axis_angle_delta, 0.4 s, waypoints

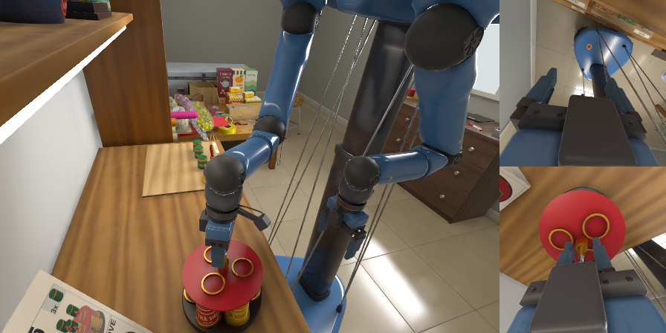R 481 155 157, 3 2 -100, -55 -83 -3, 38. L 165 217 131, 0 0 -100, 0 -100 0, 94. Base. Camera 629 516 645, -42 -74 -53, -89 45 8

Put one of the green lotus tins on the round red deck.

right position: 1.9 -15.2 1.3; rotation: 0.41 -0.91 0.05 10.9; gripper: 6.2
left position: 0.0 -0.1 0.0
base: 0.0 0.0 0.0
